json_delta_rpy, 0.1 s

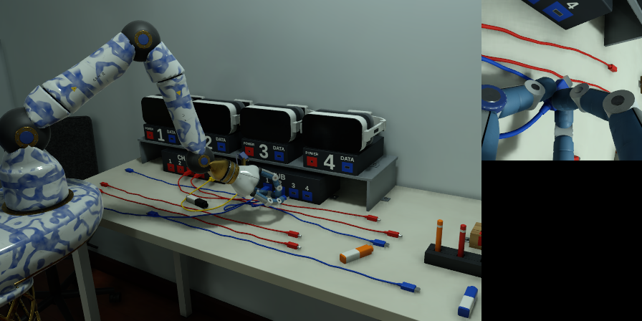R 547 -363 65, 66 -51 -55, -30 -85 43, 5, tips 0 -14 145, -1 0 137, -13 10 146. Base. Camera -526 -1036 612, 76 56 -33, 58 -81 -6

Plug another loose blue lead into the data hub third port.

{"arm": {"position": {"x": 3.5, "y": 1.4, "z": -0.8}, "rotation": {"roll": -0.4, "pitch": -0.5, "yaw": 4.0}, "grip": 0.00, "middle": {"middle_x": -0.8, "middle_y": -1.2, "middle_z": 0.6}}}
